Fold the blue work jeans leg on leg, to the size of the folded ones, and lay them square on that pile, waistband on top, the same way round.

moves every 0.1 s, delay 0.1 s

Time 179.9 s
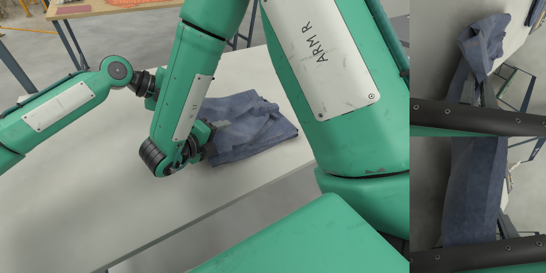C547 R515600349570531564529405515056e514500329 L492588367583553518548416524009e385577290 E474546

R500499499499500502500 L499502499501500498500e499506498
R500499499499500503490 L499503499502500497500e499507498
R500499499499500503490 L499503499502500497500
R500500499499500502490 L499502499501500497500
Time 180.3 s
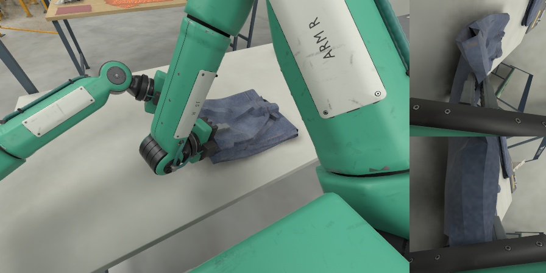C547 R515600349569535563533407516032e517499330 L491590367585549519545414522009e383581289 E474546

R500500499500500502490 L500501500501500497500
R500499499500500502490 L500502500501500497500
R500498499499500502500 L500503499502500497500
R500499499499500502500 L499503499
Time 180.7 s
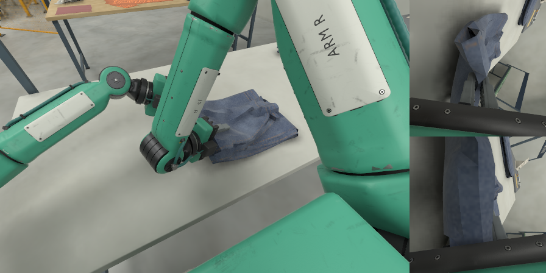C547 R515601349568537563535408517032e518499330 L491591367587546519542412521009e383583288 E474546

L500501499501500498500
R500499499500500501490 L500499499
R500499499500500500490
R500498499500500500491
